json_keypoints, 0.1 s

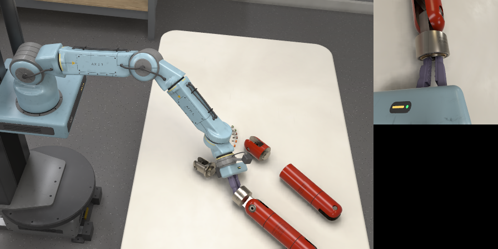R 793 -307 35, 41 -77 -49, -59 -63 50, 9. Base. Camera 627 -1206 1317, -1 67 -74, 99 8 6
{"arm": {"points": [744.0, -214.4, 93.7, 801.5, -297.6, 27.6, 784.6, -315.7, 41.9]}, "base": [0.0, 0.0, 0.000]}

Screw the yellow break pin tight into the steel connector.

{"arm": {"points": [744.2, -217.2, 93.5, 803.6, -299.7, 28.0, 786.1, -318.5, 42.5]}}
